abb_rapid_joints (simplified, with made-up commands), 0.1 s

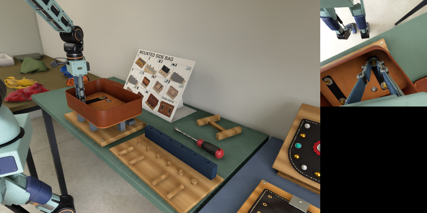R joints -3 9 40 127 -8 47 -145, 299 230 101, 0 0 -100, -23 97 0, 20. Torso joints 320. Base. Camera 276 -727 477, 36 84 -41, 92 -39 2
MoveAbsJ [-2.6,8.7,40.3,126.8,-7.5,46.7,-145.4], v10, fine, tool0;
g_MoveTo 19.7;
Set_torso [319.5];
Set_base [0.0,0.0,0.0];

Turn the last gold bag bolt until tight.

MoveAbsJ [-2.7,8.7,40.2,126.8,-7.5,46.7,-145.5], v10, fine, tool0;
g_MoveTo 0.0;
Set_base [0.0,-0.2,0.0];
